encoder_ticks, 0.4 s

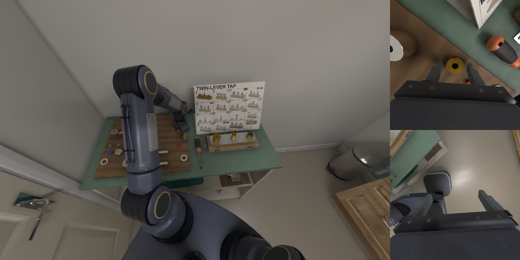R joints 28 -6 23 82 -18 101 -9, 331 -350 1287, 0 0 -100, 0 -100 0, 110. L joints 9 40 -10 98 -22 39 -28, 472 326 894, 0 1 -100, -47 -88 -1, 58. Torso joints 577. Base. Head 25 52. Camera 41 32 1584, 56 27 -78, 43 -90 0
2371,1977,2309,2980,1845,3201,1941,110,2152,2500,1937,3159,1802,2492,1733,58,577,0,0,2048,2336,2635

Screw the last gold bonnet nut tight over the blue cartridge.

2371,1976,2308,2980,1846,3201,1941,110,2156,2518,1935,3158,1800,2473,1735,58,577,0,0,2048,2336,2635
